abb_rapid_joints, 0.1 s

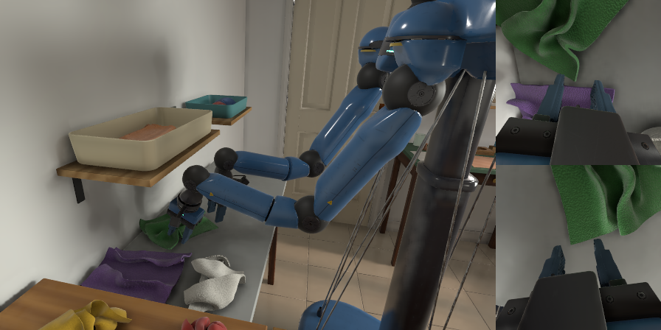R joints -33 31 74 -12 -98 -19, 576 51 62, 21 -11 -97, 74 -63 23, 44. L joints 0 23 85 6 -88 -99, 646 194 59, 35 -11 -93, -92 14 -36, 41. Torso joints 658. Base. Camera 280 887 577, 20 -92 -35, -97 -22 2
T_ROB_R: MoveAbsJ [-33.0,30.9,74.5,-12.2,-98.1,-19.3], vmax, fine, tool0;
T_ROB_R: g_MoveTo 44.4;
T_ROB_L: MoveAbsJ [0.3,22.9,85.3,6.4,-87.8,-98.6], vmax, fine, tool0;
T_ROB_L: g_MoveTo 40.6;
Set_torso [658.3];
Set_base [0.0,0.0,0.0];

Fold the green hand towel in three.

T_ROB_R: MoveAbsJ [-31.2,32.6,69.8,-8.5,-96.3,-20.6], vmax, fine, tool0;
T_ROB_L: MoveAbsJ [-0.2,28.8,75.0,5.3,-89.4,-99.4], vmax, fine, tool0;
Set_base [0.0,0.1,0.0];
